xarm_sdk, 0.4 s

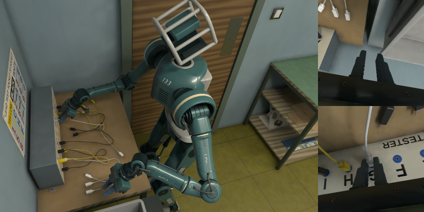R 616 -230 64, 66 -1 -75, 0 100 -1, 12. L 454 318 162, 68 0 -73, 0 100 0, 22. Base. Camera 482 843 1176, -28 -65 -70, -94 32 8
right.set_servo_cartesian([615.7, -229.7, 63.6, -179.4, 41.1, -179.6])
right.set_gripper_position(92)
left.set_servo_cartesian([453.9, 318.2, 161.7, -180.0, 42.7, 179.9])
left.set_gripper_position(169)
base.move(0.0, 0.0, 0.0)

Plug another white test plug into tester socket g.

right.set_servo_cartesian([615.1, -228.8, 63.6, -179.5, 41.2, -179.7])
right.set_gripper_position(211)
left.set_servo_cartesian([453.9, 318.3, 161.8, -180.0, 42.7, 179.9])
base.move(-0.5, 0.0, 0.0)
